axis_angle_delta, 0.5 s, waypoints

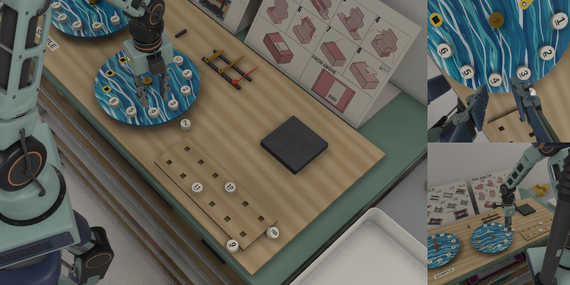R 353 219 115, -1 0 -100, 99 14 -1, 38. Base. Camera 187 -651 1192, 20 53 -83, 94 -35 0

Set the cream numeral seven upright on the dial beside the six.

position: 6.3 -4.6 -4.2; rotation: -0.22 -0.69 0.68 0.7
base: 0.0 0.0 0.0
